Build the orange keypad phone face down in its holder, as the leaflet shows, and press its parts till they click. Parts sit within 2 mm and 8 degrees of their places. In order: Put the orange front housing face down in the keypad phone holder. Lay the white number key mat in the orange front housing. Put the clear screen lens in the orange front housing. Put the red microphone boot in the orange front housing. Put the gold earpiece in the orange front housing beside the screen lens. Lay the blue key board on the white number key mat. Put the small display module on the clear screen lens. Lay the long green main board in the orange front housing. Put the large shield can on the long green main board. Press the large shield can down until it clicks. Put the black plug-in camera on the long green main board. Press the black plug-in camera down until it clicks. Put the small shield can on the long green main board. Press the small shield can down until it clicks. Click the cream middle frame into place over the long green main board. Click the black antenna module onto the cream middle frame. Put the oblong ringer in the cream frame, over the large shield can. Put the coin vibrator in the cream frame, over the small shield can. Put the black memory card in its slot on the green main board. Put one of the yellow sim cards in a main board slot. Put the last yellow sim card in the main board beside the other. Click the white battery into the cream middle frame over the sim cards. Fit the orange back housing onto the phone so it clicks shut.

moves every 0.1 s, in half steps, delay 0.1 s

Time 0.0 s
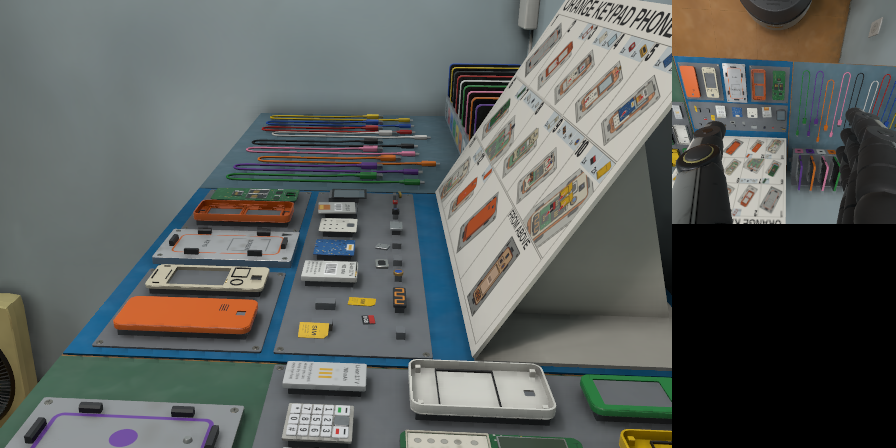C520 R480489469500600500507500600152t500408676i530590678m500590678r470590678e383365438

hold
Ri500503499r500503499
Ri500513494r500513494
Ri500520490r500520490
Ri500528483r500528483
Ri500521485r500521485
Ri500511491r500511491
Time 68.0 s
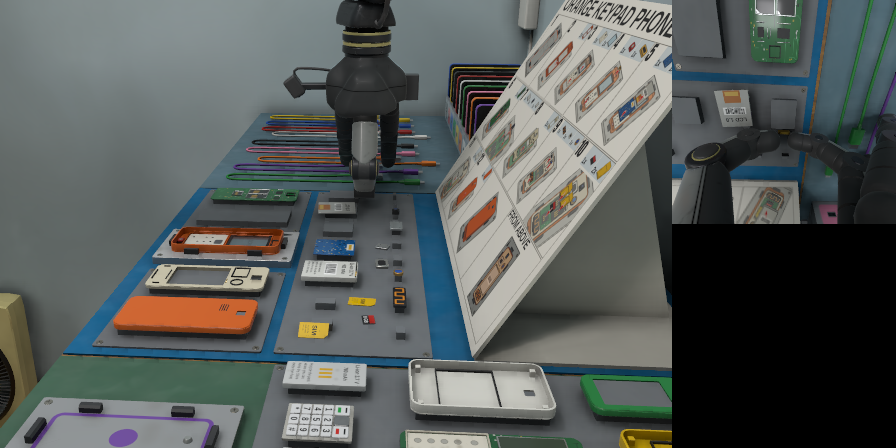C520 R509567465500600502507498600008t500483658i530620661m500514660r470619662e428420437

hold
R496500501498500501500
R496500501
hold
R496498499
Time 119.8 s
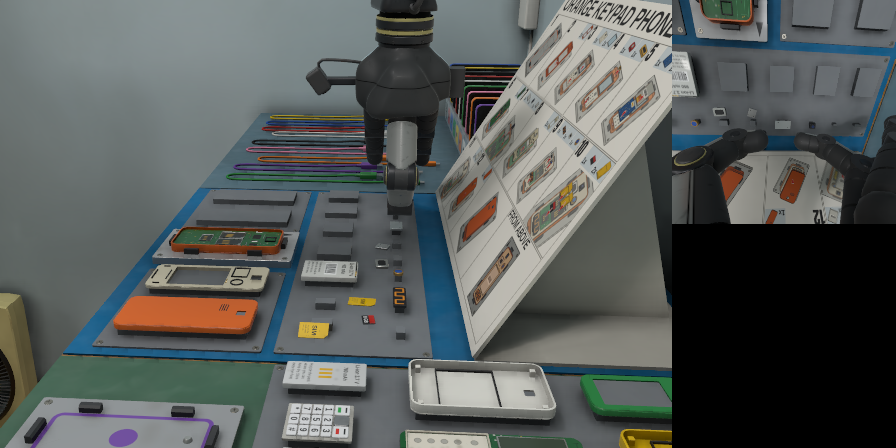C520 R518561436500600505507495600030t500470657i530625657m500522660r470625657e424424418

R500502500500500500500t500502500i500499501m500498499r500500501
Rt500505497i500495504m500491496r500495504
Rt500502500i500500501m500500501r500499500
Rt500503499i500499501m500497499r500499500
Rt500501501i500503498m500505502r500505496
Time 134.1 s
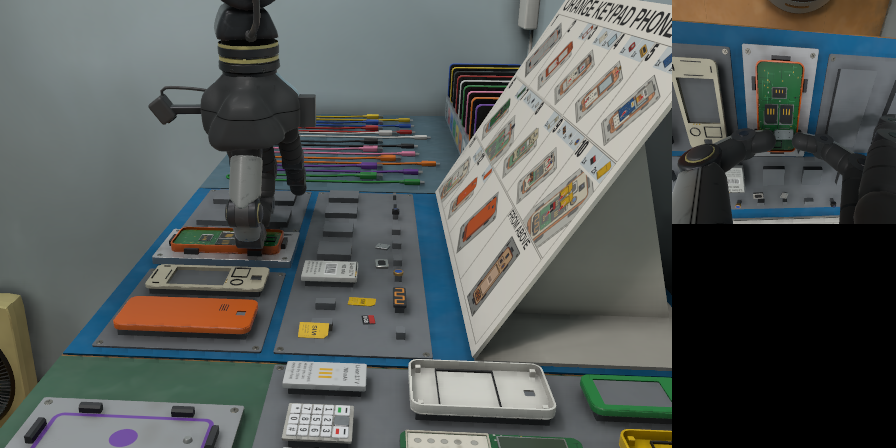C520 R479566424500600505506495600020t500477658i530622660m500521660r470623659e410404407

hold
Ri500504496r500502498
R500498500r500504496
R500494500
R501492512496500499500
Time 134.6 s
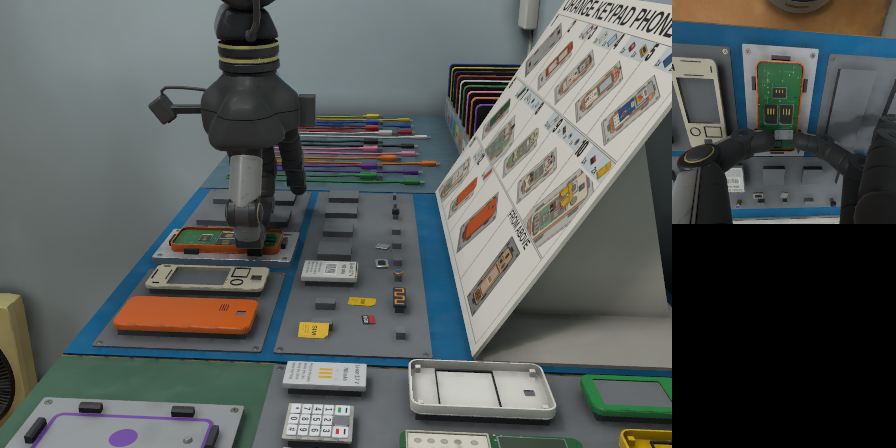C520 R479566424500600505506495600021t500477657i530622660m500521660r470622660e409404407

R502496529490502501500
R503500532490502501500
hold
R500500500
hold
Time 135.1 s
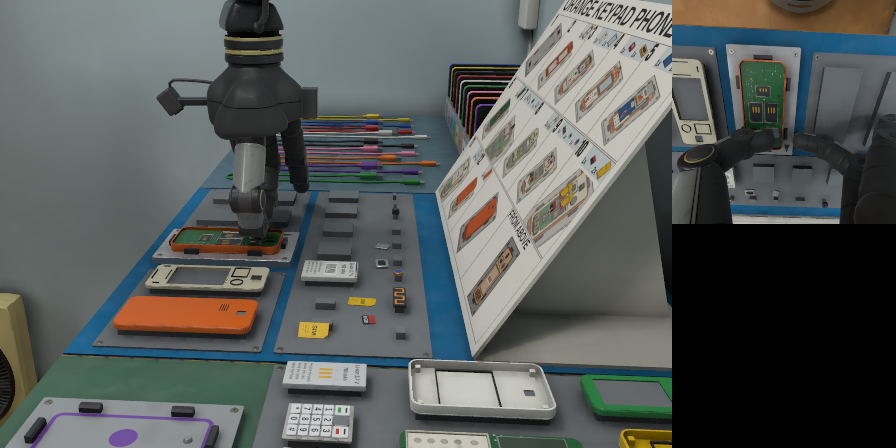C520 R479565428500600500507500600021t500477657i530622660m500521660r470622660e412402415

hold
R500500500
hold
R500504500
R500510500
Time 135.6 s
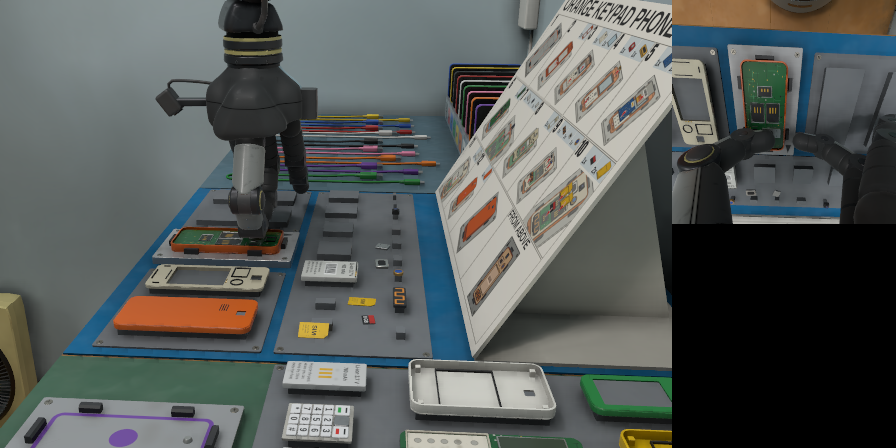C520 R479566428500600500507500600021t500477657i530622660m500521660r470622660e412402415

R500514500
R500516500
R499516502t500499502
R499514502
R499516502t500498504
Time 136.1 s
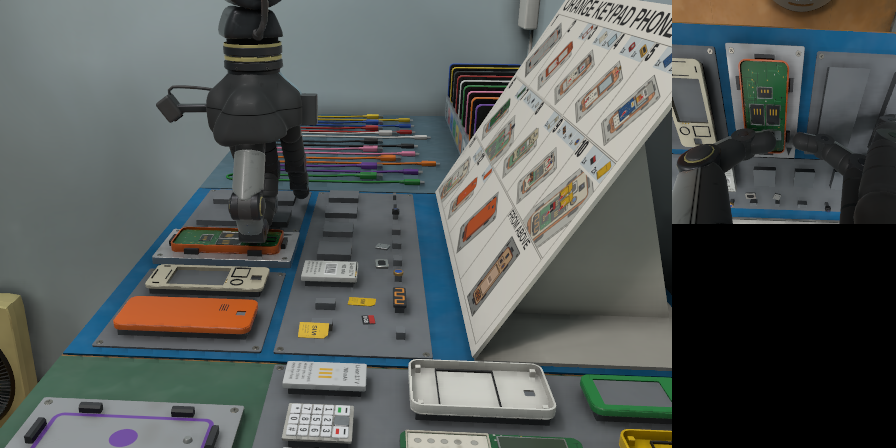C520 R479567428500600499507501600020t500478655i530622660m500521660r470622660e413403416

hold
R499518502t500497505
Rt500496506
hold
Rt500495507
hold
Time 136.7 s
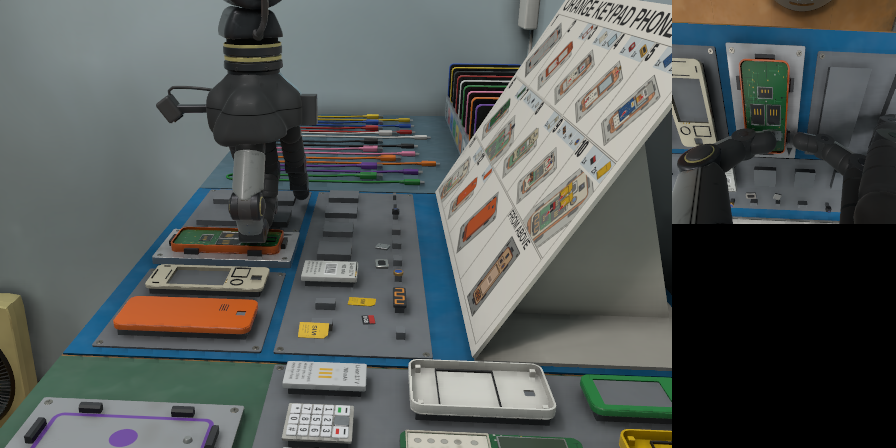C520 R479567428501600499507501600019t500479655i530622660m500521660r470622660e413403416

Rt500494508
hold
R499518502t500494508
R499514502t500493508
R499510502t500493508
R499504502t500493508
R500498500t500493507
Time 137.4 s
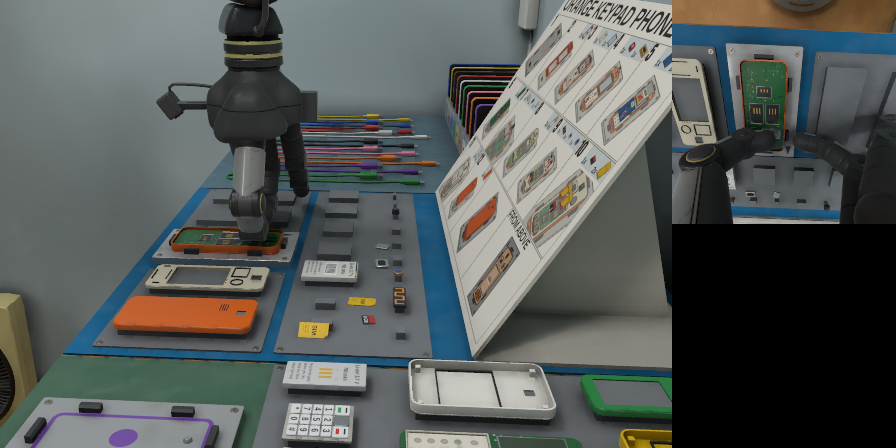C520 R479566429500600499507501600021t500477659i530622660m500521660r470622660e413402417

R499492498
R499490496
R499490498t500496502
Rt500499499
Rt500504495
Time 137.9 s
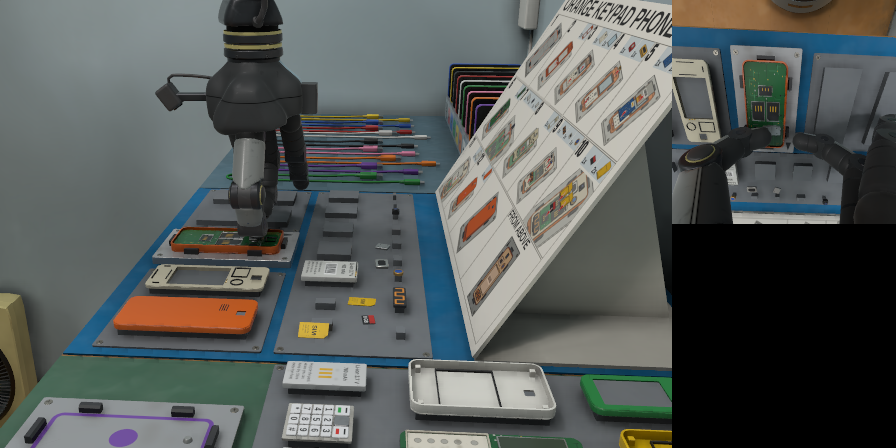C520 R479564428500600500507500600026t500472664i530622660m500521660r470622660e411401415

R498500501
Rt500504496
hold
hold
R517500508t500502499i500503497m500498500r500503497
R538498519t500505499m500495500
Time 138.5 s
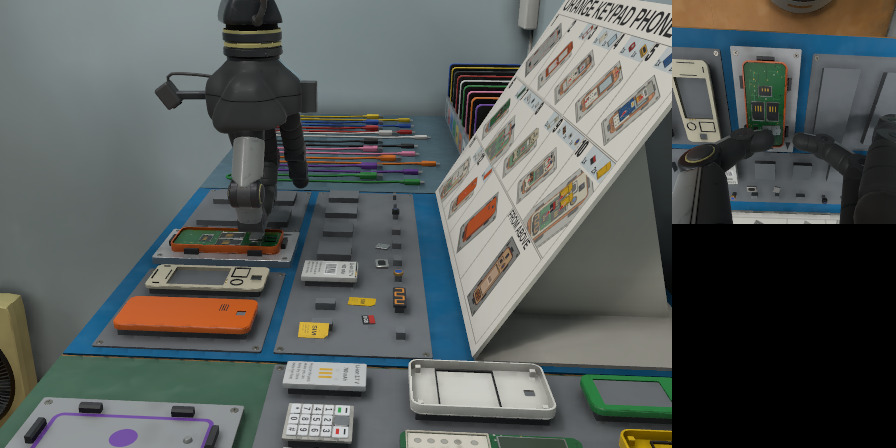C520 R479564428500600500507500600022t500476659i530622660m500521660r470622660e411401415

R567496531
R588494540500498500500t500504500m500496501
R598494546t500504500m500498500
R600494547500498500500t500503498i500502498m500493497r500502498
R601494549500498500500t500500499i500504497m500499500r500504496
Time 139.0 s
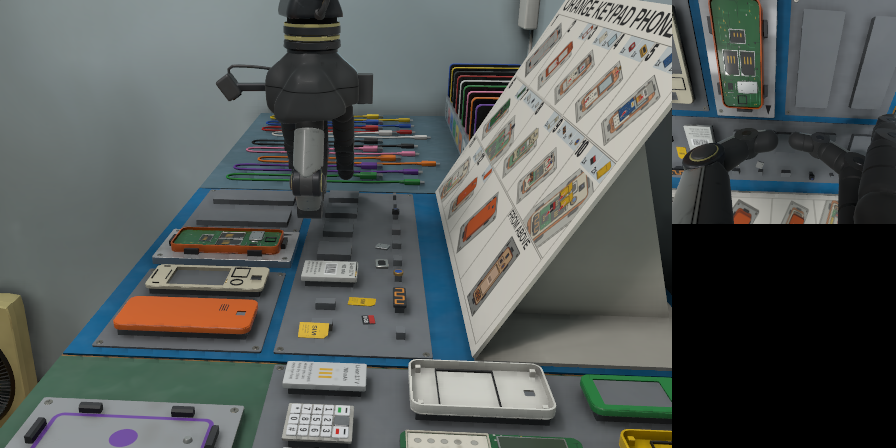C520 R496563436500600500506500600011t500481658i530621660m500516660r470621660e418409420

R596494546t500500499m500498499r500504496
R572496534499498498500t500500501m500502502r500503497
R545496521t500501501m500502501r500503497
R524496510r500503497
R514498506r500503497
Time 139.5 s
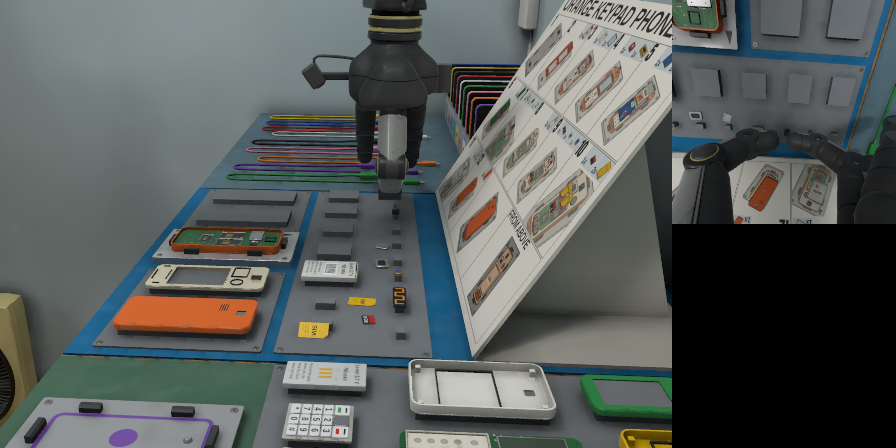C520 R517561446499600500505500600008t500483658i530624657m500514660r470619662e427422428

R507500504r500503497
R502500501r500503497
Rr500503497
Rr500504496
hold
Rr500506495
hold
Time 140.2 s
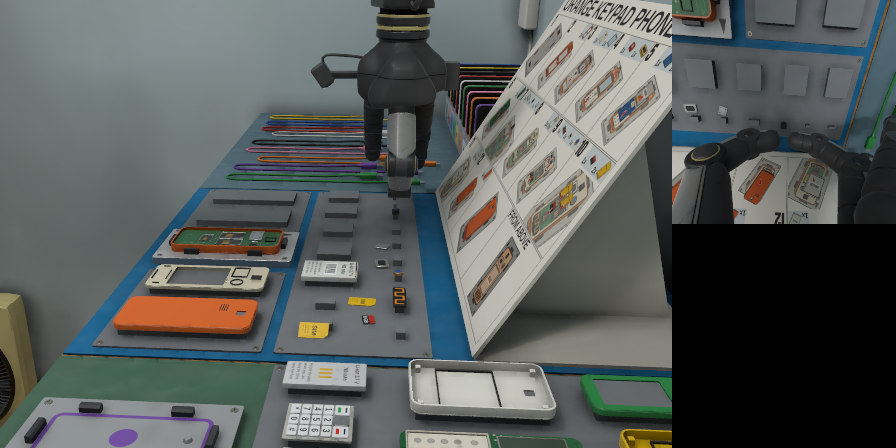C520 R518561447500600500505500600009t500483658i530625657m500515660r470615665e427423429

hold
R500510500r500505496
R500520500500502500500r500505496
R500526500500504500500r500505496
R500524500r500504496
